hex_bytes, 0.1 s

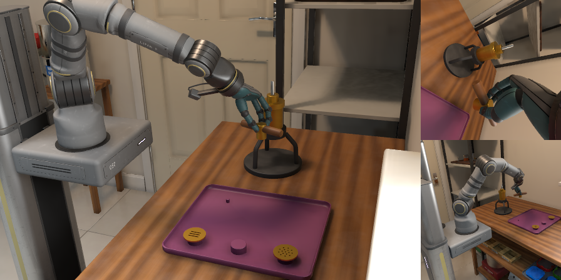R 91 437 1017, 33 90 -29, 65 1 76, 16, tips 13 25 104, 18 52 105, 3 53 105. Base. Camera 636, -2 42 91, 100 5 0

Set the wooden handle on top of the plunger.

8078E87448437F3877FC4800800800800800800800800800800800800
